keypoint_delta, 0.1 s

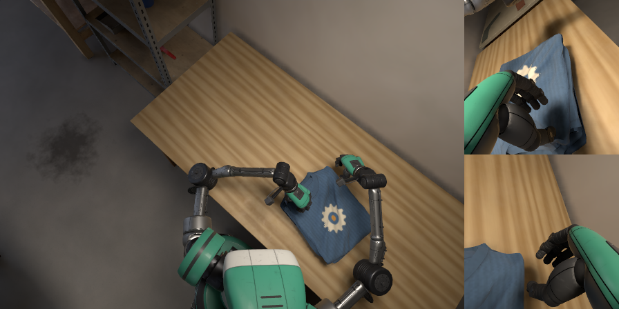R 458 1124 295, 1 100 -5, -14 5 99, 36, tips 15 22 124, 21 72 125, 4 72 125, -13 73 122, -28 75 109. L 252 1125 153, 1 100 -4, -81 4 59, 34, tips 15 -22 125, 21 -71 126, 4 -72 126, -12 -72 121, -28 -74 110. Base. Camera 2077, 0 95 31, 100 0 0

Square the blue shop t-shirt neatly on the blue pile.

R522485470501502499495501507t500498500i500501500m500503500r500502500l501501500 L518485474496500505504500500t500502500i500499500m500498500r500499500l500498500 B500500500
